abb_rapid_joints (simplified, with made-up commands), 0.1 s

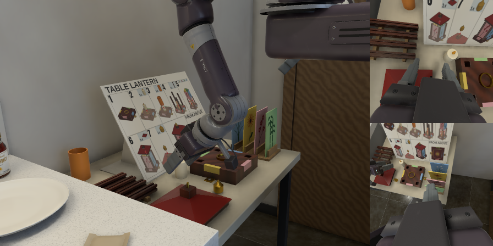R joints 26 20 44 134 -48 -53 -20, 324 -169 287, 54 40 -74, 59 -81 -1, 0. L joints 8 55 73 78 -1 -70 -1, 353 229 79, 68 9 -73, 12 -99 -1, 60. Torso joints 910. Base. Camera -243 681 387, 75 -60 -26, -63 -78 -3
T_ROB_R: MoveAbsJ [25.6,19.7,44.3,134.5,-48.1,-52.8,-20.1], v10, fine, tool0;
T_ROB_R: g_MoveTo 0.0;
T_ROB_L: MoveAbsJ [8.2,55.1,73.3,78.5,-0.7,-70.4,-1.2], v10, fine, tool0;
T_ROB_L: g_MoveTo 60.0;
Set_torso [910.2];
Set_base [0.0,0.0,0.0];

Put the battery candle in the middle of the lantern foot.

T_ROB_R: g_MoveTo 0.5;
T_ROB_L: MoveAbsJ [6.9,55.0,73.2,78.5,0.7,-70.2,-0.7], v60, fine, tool0;
Set_base [-0.1,-0.1,0.0];
